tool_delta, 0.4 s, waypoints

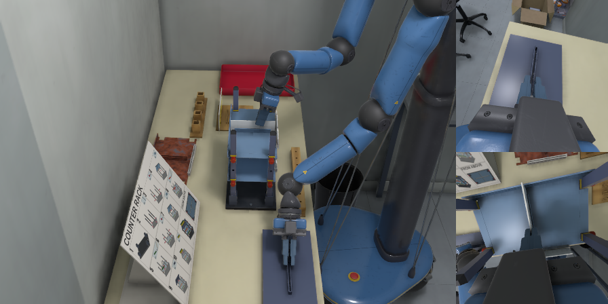R 102 984 1376, -26 97 1, 4 0 100, 2. L 173 1203 978, -4 66 -75, -100 -1 4, 10. Base. Camera 1246, 0 63 78, 100 0 0

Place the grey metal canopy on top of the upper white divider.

R500500500500500501515 L499500501500500500491 B499500500
